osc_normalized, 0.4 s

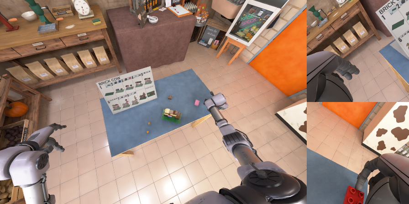R 362 -695 19, 0 0 -100, -21 -98 0, 15, tips 16 25 108, 23 66 109, 5 44 68, -11 40 60, -27 37 54. L 470 364 307, 0 0 -100, -100 0 0, 96, tips 15 12 123, 26 -105 124, 5 -106 125, -16 -106 122, -40 -102 103. Base. Head -23 62. Camera 219 -25 842, 43 -18 -88, -39 -92 0

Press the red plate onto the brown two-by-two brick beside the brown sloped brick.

[0.054, 0.416, 0.202, -0.008, -0.007, 0.218, 1.00, 0.000, 0.000, 0.000, 0.000, 0.000, 0.000, 0.000, 0.007, -0.014, -0.001, 0.006, -0.006, -0.001, 0.006, -0.006, 0.000, 0.000, 0.000, 0.000, 0.000, 0.000, -1.00, 0.000, 0.000, 0.000, 0.000, 0.000, 0.000, 0.000, 0.000, 0.000, 0.000, 0.000, 0.000, 0.000, 0.000, 0.000, 0.000, 0.000, 0.000, 0.000, 0.000]
